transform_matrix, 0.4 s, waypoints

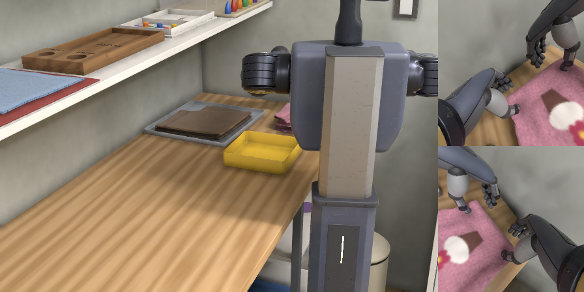R 737 -15 62, -18 19 -97, 96 22 -14, 44, tips 15 17 124, 21 76 125, 4 76 125, -12 77 121, -28 79 109. L 758 105 64, -7 -13 -99, -92 39 2, 44, tips 14 -18 124, 21 -76 125, 4 -76 125, -13 -77 121, -27 -79 109. Base. Camera -1488 155 798, 92 11 -39, 11 -99 -2
right matrix: -0.190 0.965 -0.182 0.737 0.957 0.223 0.186 -0.015 0.220 -0.139 -0.966 0.062; gripper: 0.044; thumb: 0.015 0.017 0.124; index: 0.021 0.076 0.125; middle: 0.004 0.076 0.125; ring: -0.012 0.077 0.121; little: -0.028 0.079 0.109
left matrix: -0.382 -0.921 -0.070 0.758 -0.913 0.388 -0.126 0.105 0.143 0.015 -0.990 0.064; gripper: 0.044; thumb: 0.014 -0.018 0.124; index: 0.021 -0.076 0.125; middle: 0.004 -0.076 0.125; ring: -0.013 -0.077 0.121; little: -0.027 -0.079 0.109
base: 0.000 0.000 0.000

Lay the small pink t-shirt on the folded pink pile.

right matrix: -0.190 0.965 -0.182 0.737 0.957 0.223 0.186 -0.015 0.220 -0.139 -0.966 0.065; index: 0.021 0.077 0.125; little: -0.027 0.079 0.109
left matrix: -0.382 -0.921 -0.069 0.758 -0.913 0.388 -0.126 0.105 0.143 0.015 -0.990 0.068; gripper: 0.042; thumb: 0.016 -0.019 0.124; little: -0.028 -0.078 0.109
